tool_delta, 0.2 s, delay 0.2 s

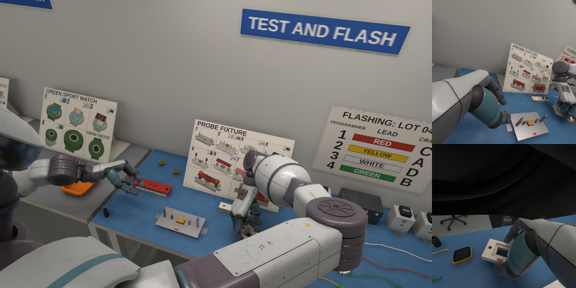R 155 814 580, 26 91 -33, -80 1 -60, 30, tips 22 24 153, 22 94 155, 9 54 86. L -260 727 700, 75 61 -26, -33 0 -94, 8, tips 21 -38 154, 23 -78 155, 9 -54 93. Camera 858, 3 59 81, 100 -4 0

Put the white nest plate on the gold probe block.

R510511446488500526485t501514498i502485498m500500495 L499501500500500500499t500500499i500500500m500500499
